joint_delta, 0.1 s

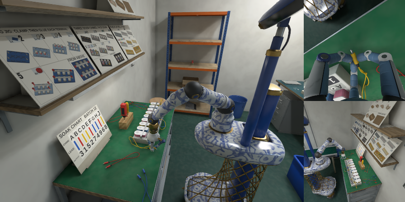R joints -47 56 -35 100 47 40 -46, 502 170 32, -1 0 -100, 85 52 0, 10, tips 0 -13 130, 13 7 132, -10 5 131. Torso joints 591. Base. Camera 286 1028 837, 23 -87 -43, -97 -26 0

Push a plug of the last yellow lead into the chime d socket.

R459518465493541520679490t500502499i490496494m508500497
